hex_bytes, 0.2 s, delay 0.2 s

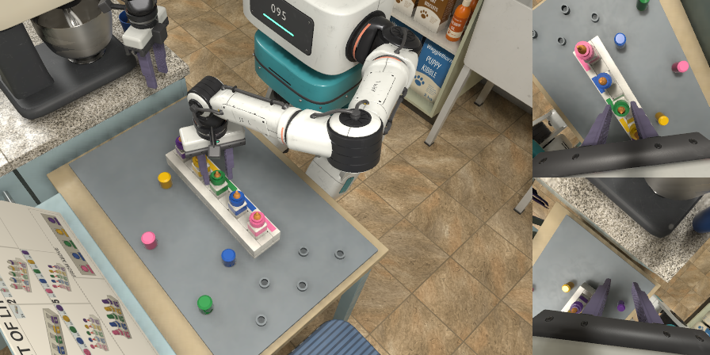R -272 841 901, 0 100 0, 33 0 94, 48. L -107 903 634, -1 100 0, -96 -1 -30, 44. Base. Camera 1019, 1 82 57, 100 -1 0

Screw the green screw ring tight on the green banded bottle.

8008008008008008009F27FE7FE7FB8018062ABA88800800800
